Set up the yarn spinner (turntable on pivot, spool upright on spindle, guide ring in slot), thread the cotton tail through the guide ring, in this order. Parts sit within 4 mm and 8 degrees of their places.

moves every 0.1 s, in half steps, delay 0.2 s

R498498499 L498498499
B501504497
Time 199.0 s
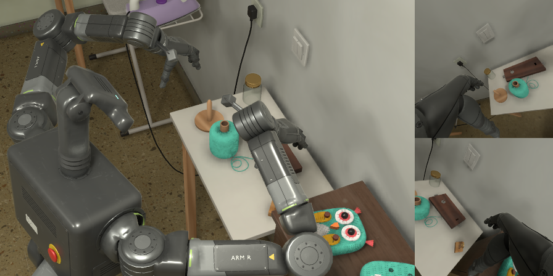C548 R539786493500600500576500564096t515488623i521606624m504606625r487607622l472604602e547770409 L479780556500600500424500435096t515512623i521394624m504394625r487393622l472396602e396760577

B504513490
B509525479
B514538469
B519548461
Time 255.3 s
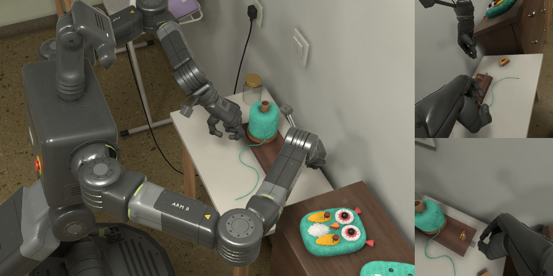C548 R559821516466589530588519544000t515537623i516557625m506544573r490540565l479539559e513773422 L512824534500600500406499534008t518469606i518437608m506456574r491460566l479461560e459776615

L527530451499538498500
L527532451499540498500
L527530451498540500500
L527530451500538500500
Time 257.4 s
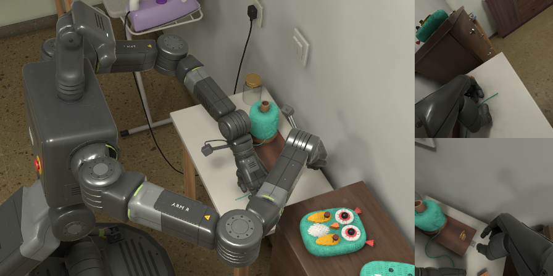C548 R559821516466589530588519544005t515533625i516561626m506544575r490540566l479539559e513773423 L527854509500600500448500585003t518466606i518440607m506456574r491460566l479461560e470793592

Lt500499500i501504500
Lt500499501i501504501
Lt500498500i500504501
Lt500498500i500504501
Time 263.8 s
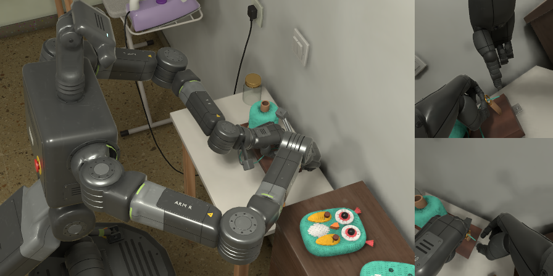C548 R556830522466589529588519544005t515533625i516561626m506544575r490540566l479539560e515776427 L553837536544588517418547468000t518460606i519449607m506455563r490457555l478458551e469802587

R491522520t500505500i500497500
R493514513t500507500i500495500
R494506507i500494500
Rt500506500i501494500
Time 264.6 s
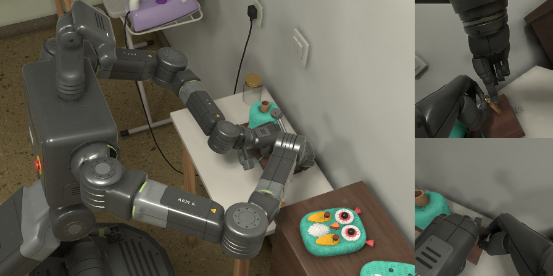C548 R554836528466589530588519544000t515540625i516555626m506544575r490540566l479539559e516779431 L553837536544588517418547468000t518460606i519449607m506455563r490457555l478458551e469801587

Rt500508497i501491497m500500499r500500499l500500499
Rt501512495i502486495m500500497r500500497l500500497 L496496501t500497497i500501498m500500502r500501502l500501501
Rt501514494i503484494l501500497 L496494501t500504499i499494500m500501504r500502506l500501502
Rm500500497r500500497 L496494501t500508500i499489500m500501509r500501506l501502507
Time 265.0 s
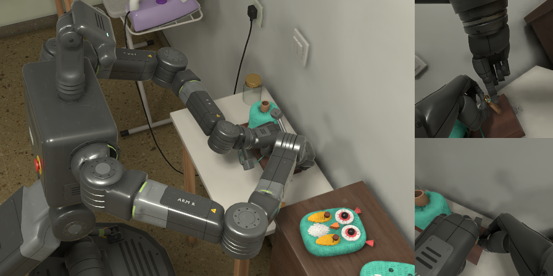C548 R554836528466589530588519544000t515541625i516554626m506544574r490540566l479539559e516779431 L553837536544588517418547468000t518460606i519448607m506455563r490457556l478458551e469801587

Rm500500497r500500497l501501498 Lt500509501m500501506r500502508
Ri502486495m500500497l500500498 Li499494501m500500503
R498498500m500500497r500500497l500500498 L498496500m500500502l500501502
R499498498m500500497r500500497l500500498 L496494499m500500504l500500501
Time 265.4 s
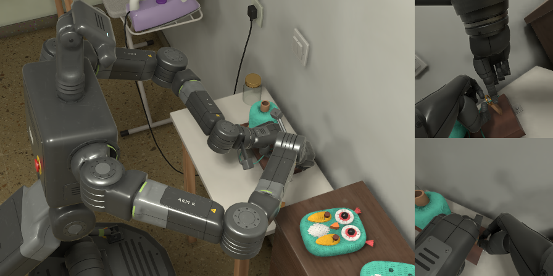C548 R554836528466589530588519544000t516541625i517553626m506544570r490540562l479540556e516779431 L552836535544588517418547468005t518468606i518438607m506456570r490459564l479461558e469801588

R502498492m500500497l500501498 L492488498l500500501
R508494477m500500497r499501497l500501498 L482472498
R511492466497500497500m500500497l500501498 L469456500500500502500
R511494464486502488500m500500497 L445448515498500508500e495478536
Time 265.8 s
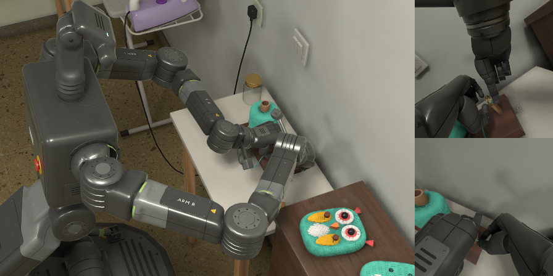C548 R555836526466589529588519544000t516541625i516552626m506544566r491540559l479540553e515779429 L552835535544588517418547468007t518469606i518437608m506457574r490460566l478461559e469801588

R507498471476502480500m500501498r500501499l500501499e500476498 L422450530495500513500e486478554
R506502475471502474500e505474505 L406450545494500515500e476480564
R506504477469502474500r500502499 L401452547494500517500e472484563
R506506477469502474500 L402452545494498517500e471484559
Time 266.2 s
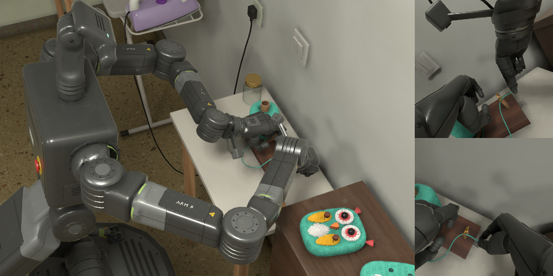C548 R558836519475595520590515541000t516541625i516552626m507545563r490541557l478541551e515775428 L540826538539591515415542467007t518469606i518437608m506456574r490460566l478461559e466797598

R506506475470502472500 L402452545493498519500e470484554
R506508477470502472500 L402452545493500519500e468482552
R503514478471502474500 L402452545493500519500e467466556
R505522481480502483500 L401452547494500517500e466438560
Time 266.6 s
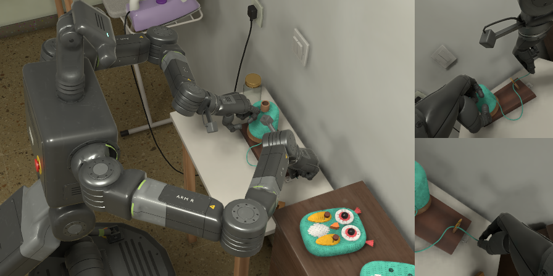C548 R560838513494600500593506537000t516541625i516552626m506545563r490543556l478542551e516773430 L520816547528595511411530465008t518469606i518437608m506456574r490460566l478461559e460794609

R505530479488500489500 L407454543496500517500e464418561
R505542479t500509497i501492497m500499502r500499502l500499501 L437472528e476440539
R505544481t500498498i500503499m500499506r500499504l501498505 L473486510
R503534486t500491499i499511500m500499510r500497507
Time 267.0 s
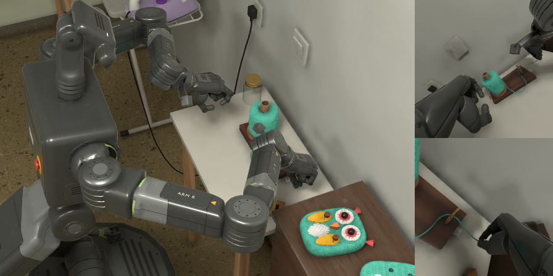C548 R562843508505599487593500537000t516541625i516552626m506545563r490543556l478542551e516774431 L501808556518598507408519465008t518469606i518437608m506456574r490460566l478461559e453781620

Rt500489499i499511499m500499509r500498507l501498507
R498498500i499510500m500499504r500499505l500499504
Ri499503500m500500502r500500502l500500502 L498498501
R498492501t500499500r500500502l500500501 L498498501
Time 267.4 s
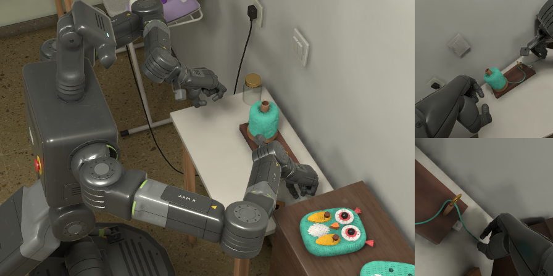C548 R563849506505599487593500537005t515532624i516562625m507543573r490540564l479539558e516777430 L500807556516598507408518465008t518469606i518437608m506456574r490460566l478461559e453781620

R498486500
R498462500t500501501
R496438499
R485420500e497462489
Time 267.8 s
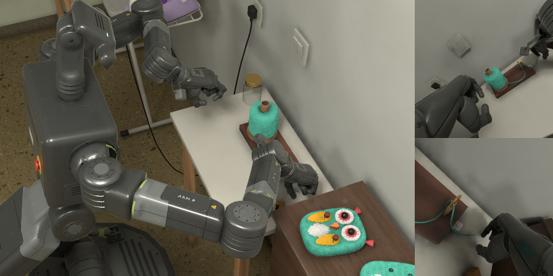C548 R562847506505599487593500537009t515530624i515564625m507543574r490540566l479539559e516776429 L500807557516598507408518465008t518469606i518437608m506456574r490460566l478461559e453781620

R471418501e496460491
R455418499e493460486
R445422498
R439420497
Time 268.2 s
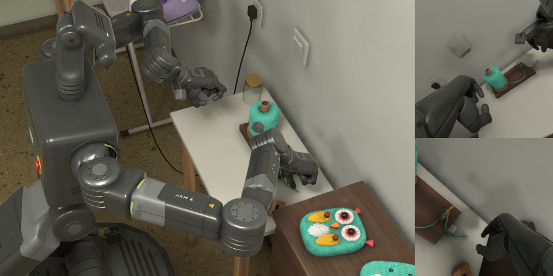C548 R559832506505599487593500537008t515531625i515563625m507543574r490540566l479539559e515768426 L500807556516598507408518465008t518469606i518437608m506456574r490460566l478461559e453780620

R443428498
R461450498
R482476499
R494494500
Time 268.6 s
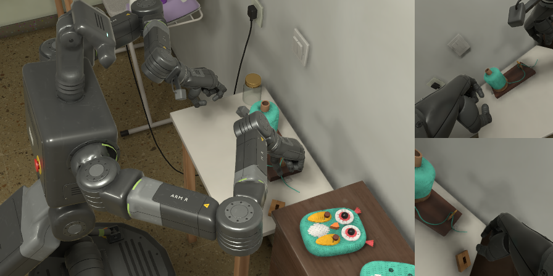C548 R548817506506599487593499537008t515531625i515563625m507543574r490540566l479539559e513762423 L500807556516598507408518465008t518469606i518437608m506456574r490460566l478461559e453780620

hold
hold
hold
hold
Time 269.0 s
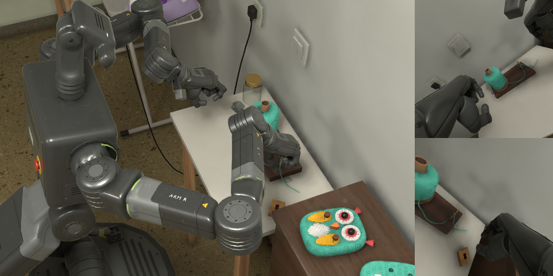C548 R547816505505599487593500536008t515531625i515563625m507543574r490540566l479539559e513762423 L500807557516598507408518465008t518469606i518437608m506456574r490460566l478461559e453780620

hold
hold
hold
hold
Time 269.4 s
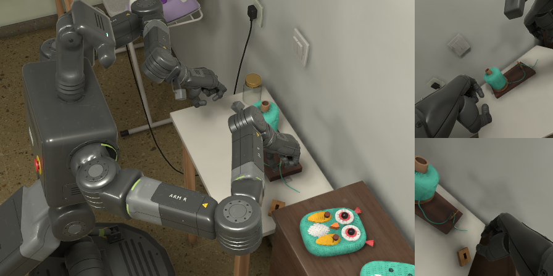C548 R547816505505599487593500537008t515531625i515563625m507543574r490540566l479539559e513762423 L500807557516598507408518465008t518469606i518437608m506456574r490460566l478461559e453780620

hold
hold
hold
hold
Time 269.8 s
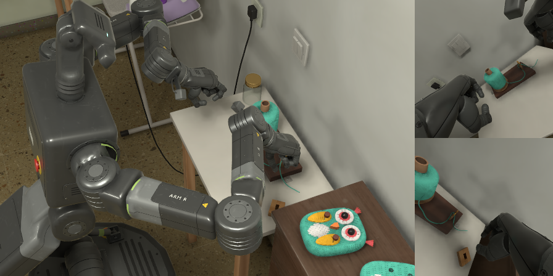C548 R547816505505599487593500537008t515531625i515563625m507543574r490540566l479539559e513762423 L500807557516598507408518465008t518469606i518437608m506456574r490460566l478461559e453780620

done
